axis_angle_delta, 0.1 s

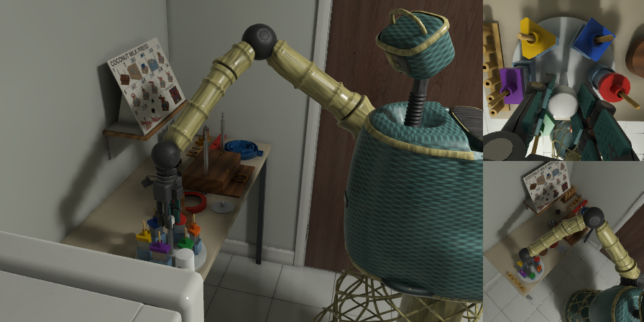R 752 29 151, 1 0 -100, -43 -90 0, 31. Camera 426 1236 1005, 7 -88 -46, -100 -9 2

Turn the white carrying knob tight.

position: 0.1 0.1 0.0; rotation: 0.00 0.00 -1.00 26.4; gripper: 2.8
